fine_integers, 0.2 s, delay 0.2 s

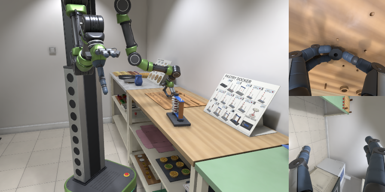R 533 -536 375, 74 -50 -45, 37 -25 89, 126, tips 0 -75 146, 12 74 147, -12 74 147. L 354 489 23, 0 0 -100, -90 43 0, 21, tips 0 19 129, 12 -20 131, -12 -19 130. Base. Camera 966 -1069 482, -46 85 -26, 88 48 1
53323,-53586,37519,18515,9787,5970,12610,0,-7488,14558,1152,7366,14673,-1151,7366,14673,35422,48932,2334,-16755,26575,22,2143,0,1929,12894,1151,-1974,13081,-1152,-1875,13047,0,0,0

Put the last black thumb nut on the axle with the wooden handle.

53323,-53590,37513,18534,9791,5973,12610,0,-7483,14560,1152,7360,14675,-1151,7360,14675,42455,45197,5944,-15035,27585,47,647,0,1514,12727,1152,-1568,12945,-1151,-1570,12938,2,-2,1
